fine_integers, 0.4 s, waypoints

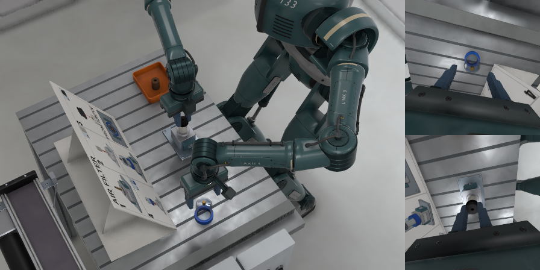R 439 60 109, 0 0 -100, -100 -6 0, 23. L 512 302 108, 1 -1 -100, 100 0 1, 70. Base. Camera 922 992 1575, -28 -48 -83, -87 50 0
43866,6026,10869,-22915,21479,4,2296,51228,30234,10827,22080,22159,-34,7014,0,0,0

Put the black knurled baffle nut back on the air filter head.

43867,6025,10869,-22919,21476,7,3796,51247,30255,10731,22081,22162,-39,7014,-18,-6,0
